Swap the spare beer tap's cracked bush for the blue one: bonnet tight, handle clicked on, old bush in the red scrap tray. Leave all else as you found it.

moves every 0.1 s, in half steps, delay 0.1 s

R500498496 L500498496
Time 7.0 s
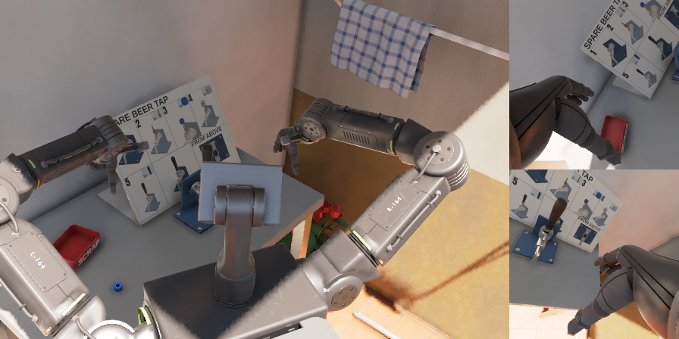C537 R536712547500600500458500591080t513490603i518589604m503590605r489590602l476588586e602658476 L431712521500600500542500409081t513510603i518411604m503410605r489410602l476412586e402663434

B501497501
B504490505
B508479510
R504502504 L504500504 B512469515
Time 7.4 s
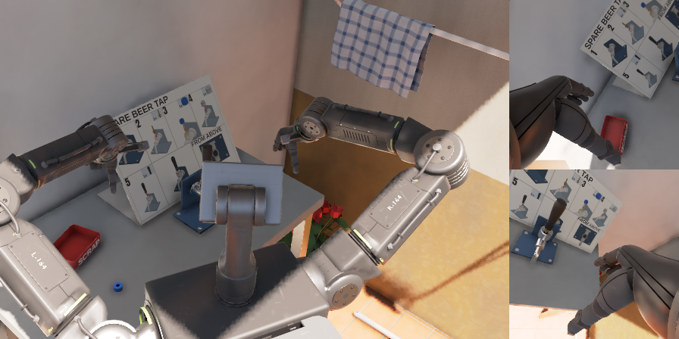C537 R536712550500600500457500590080t513490603i518589604m503590605r489590602l476588586e604658480 L432712522500600500543500410081t513510603i518411604m503410605r489410602l476412586e404663436

B516459519
B519451523
B522445526
B524441528
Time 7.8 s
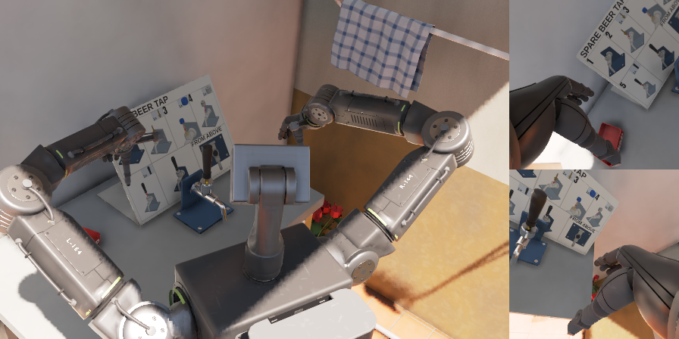C537 R542712567500600500451500587080t513490603i518589604m503590605r489590602l476588586e613658502 L439712533500600500549500413081t513510603i518411604m503410605r489410602l476412586e417664444

B525439529
L500500498 B525438530
B524439529
B523442527
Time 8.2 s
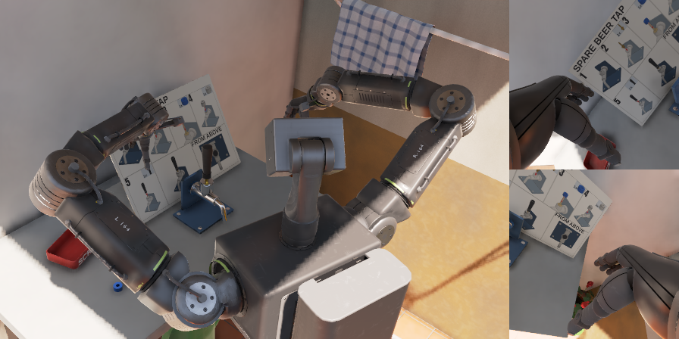C537 R547712590500600500444500583080t513490603i518589604m503590605r489590602l476588586e623658531 L447712547500600500556500417081t513510603i518411604m503410605r489410602l476412586e432663456

B521447525
B519453522
B515461519
B511470514
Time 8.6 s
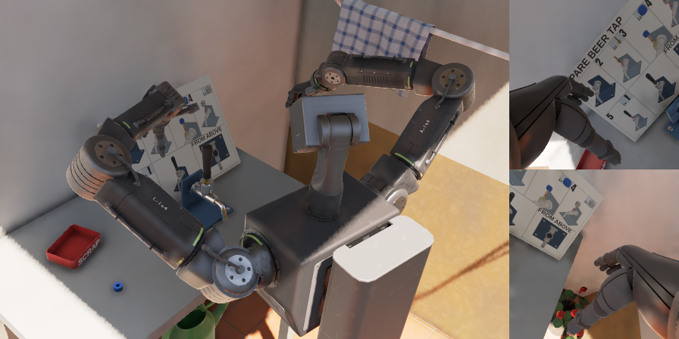C537 R549713609500600500439500579080t513490603i518589604m503590605r489590602l476588586e629658554 L453712559500600500562500421081t513510603i518411604m503410605r489410602l476412586e444663467

B507481509
B504491504
hold
hold
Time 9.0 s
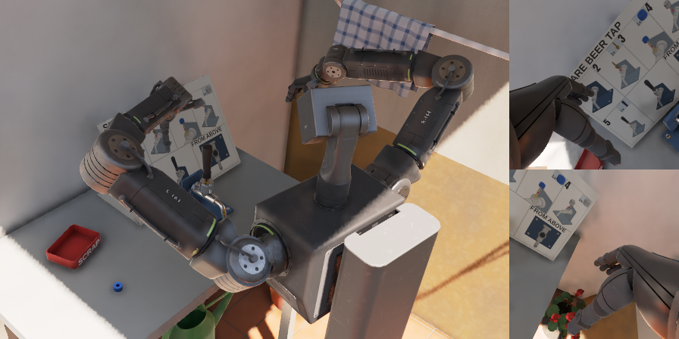C537 R550712613500600500437500578080t513490603i518589604m503590605r489590602l476588586e631658559 L454712562500600500563500422081t513510603i518411604m503410605r489410602l476412586e446663469

hold
hold
hold
hold
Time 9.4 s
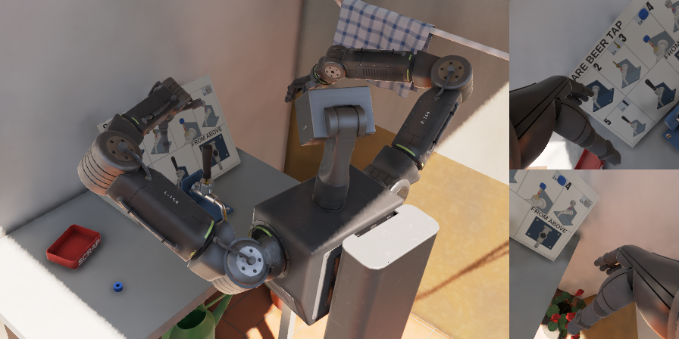C537 R550712613500600500437500578080t513490603i518589604m503590605r489590602l476588586e631658560 L454712562500600500563500422081t513510603i518411604m503410605r489410602l476412586e447663470

hold
hold
E506500
E528501
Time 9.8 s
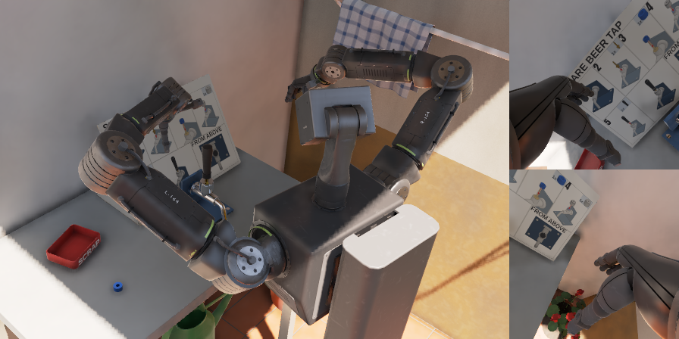C537 R549712613500600500437500578080t513490603i518589604m503590605r489590602l476588586e631658560 L454712561500600500563500422081t513510603i518411604m503410605r489410602l476412586e447663470

E560503
E595505
E620507
E632507
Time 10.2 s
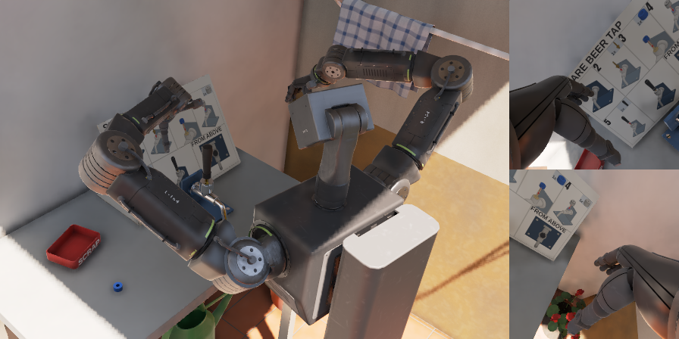C537 R550712613500600500437500578080t513490603i518589604m503590605r489590602l476588586e631658560 L454712562500600500563500422081t513510603i518411604m503410605r489410602l476412586e447663470

E628507
E608506
E574504
hold
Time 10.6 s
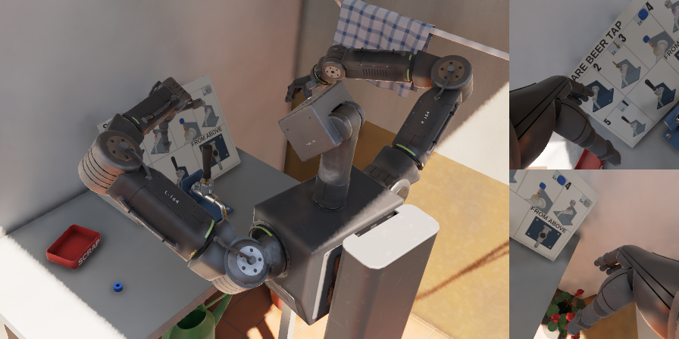C537 R549712613500600500437500578080t513490603i518589604m503590605r489590602l476588586e631658560 L454712561500600500563500422081t513510603i518411604m503410605r489410602l476412586e447663470

hold
hold
hold
hold
hold
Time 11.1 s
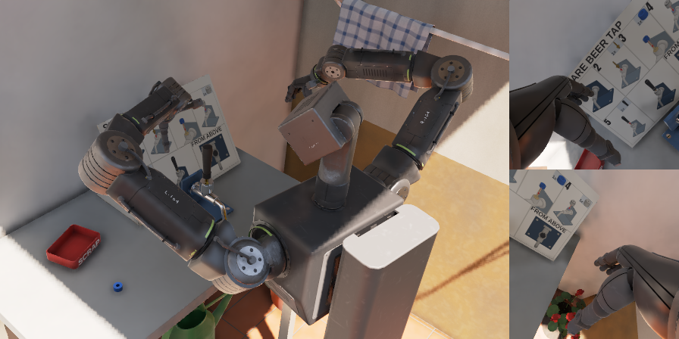C537 R549712613500600500437500578080t513490603i518589604m503590605r489590602l476588586e631658560 L454712562500600500563500422081t513510603i518411604m503410605r489410602l476412586e447663470

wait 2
Ri501500500r500491501l500498501
Rm501500500r500464495l502480506
Ri502500500m502500500r502447472l505455497
Rr502458456l506449473
Rr502482464l503469461
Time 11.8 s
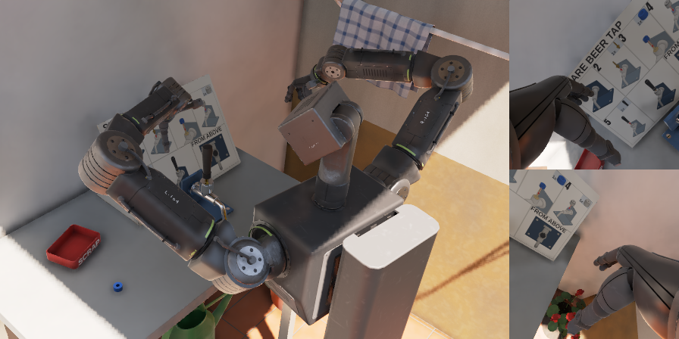C537 R549712613500600500437500578080t513490603i520589604m505590605r491536576l481541582e631658560 L454712562500600500563500422081t513510603i518411604m503410605r489410602l476412586e447663470

Rl502491469
Rl500500489
Rr500500496l501500496
Rr500500498
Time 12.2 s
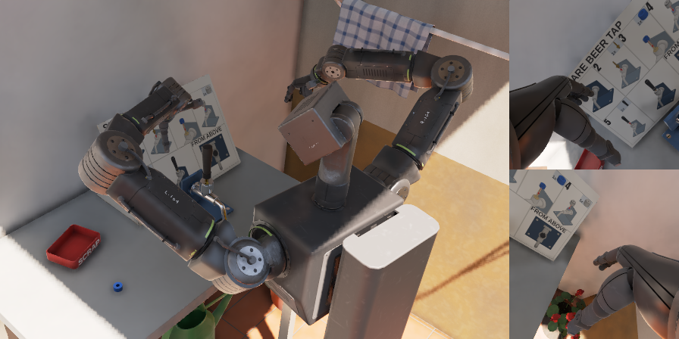C537 R549712613500600500437500578080t513489603i520589604m505590605r491533558l482532552e631658560 L454712562500600500563500422081t513510603i518411604m503410605r489410602l476412586e447663470

Rr500500498 Li501500500r500509501l500502501
Rl500501499 Lm501500500r500536496l502520506
Li502500500m502500500r502553473l505545497
Lr502543457l506551473
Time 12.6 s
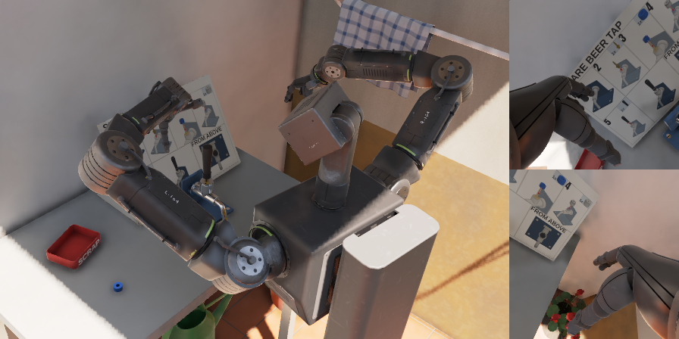C537 R549712613500600500437500578080t513489603i520589604m505590605r492533556l482533550e631658560 L454712561500600500563500422081t513510603i519411604m504410605r489448595l478436591e447663470

Lr502519463l503531461
Ll502509469
Ll500500489
Ri500499500 Li500501500r500499496l501499496
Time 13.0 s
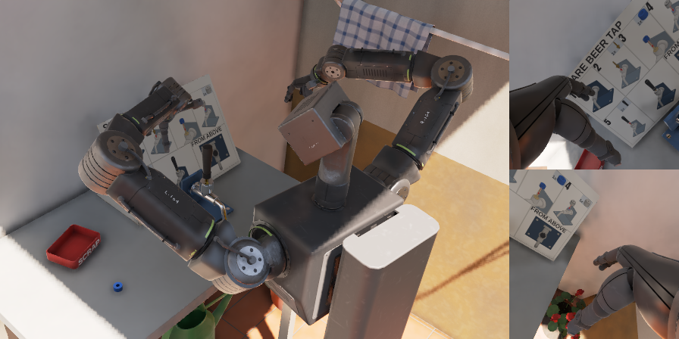C537 R549712613500600500437500578080t513489603i520589604m505590605r492533556l482533550e631658560 L454712561500600500563500422081t513511603i520411604m505410605r491467559l482468552e447663470

R487498488500494500500t500506501i500491501m500494500 L501498497500510500500t500494501i500509501m500506500
R467498474500484500500t500511501i500486501m500488500 L501498497500524500500t500489501i500514501m500512500
R439498454500476500500t500512501i500487500m500488500 L499500498500538500500t500488501i500513500m500512500l500500499
R416500439500470500500t500512500i500489500m500488500 L498500496502544499500t500488500i500510500m500512500
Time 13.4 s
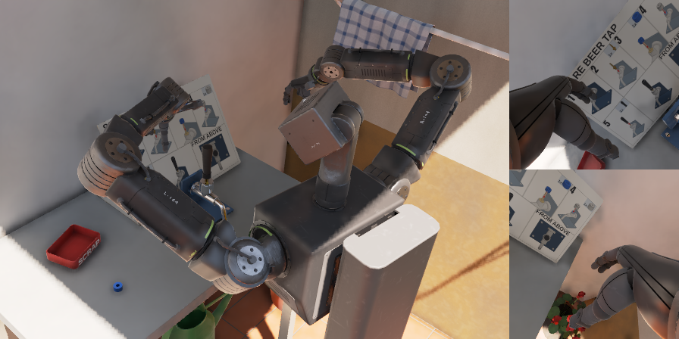C537 R545712610500600500432500573065t513500605i520575605m505579605r492533556l482533550e628657561 L454712562500600499554500416065t513500605i520425605m505421605r492466556l482467550e445665469

R401498429500470500500t500511500i500495500m500490500 L498498496502546499500t500495500i500505500m500505500
R395498425500468500500t500505500i500496500m500495500 L497498495502546499500t500495500i500503500m500505500
R393500424501468502500t500502500i500499500m500499500e428484525 L500498496500548500500t500495500i500502500m500502500
R393500424499468503500t500509500i500495500m500497500r500501498l500500499e427500537 L501500497500548500500t501483499i500507500m500507499r500500498l500500499
